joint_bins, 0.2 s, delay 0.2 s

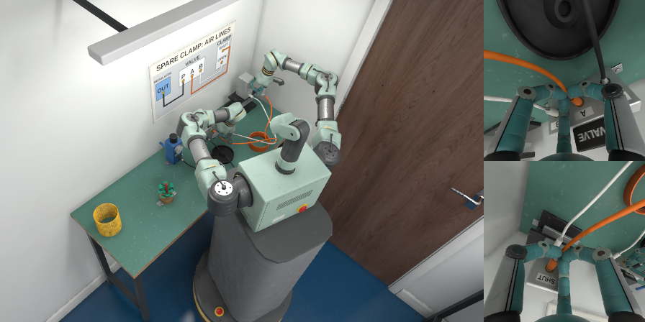R joints 104 40 -112 69 -101 83 74, 641 -326 974, 19 6 -98, -32 95 0, 2, tips 0 -14 133, 3 3 134, -9 4 133. L joints 86 -3 -106 77 -137 91 164, 551 -73 841, 32 9 -94, -25 97 0, 2, tips 0 13 133, 4 -2 134, -8 -5 132. Torso joints 355. Base. Camera -474 598 2188, 48 -40 -78, -49 -86 14

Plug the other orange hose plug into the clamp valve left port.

125 124 130 120 130 124 125 0 128 126 130 130 130 131 125 130 130 127 128 128 122 128 125 124 0 128 128 128 128 128 128 128 128 128 128 128 128 128
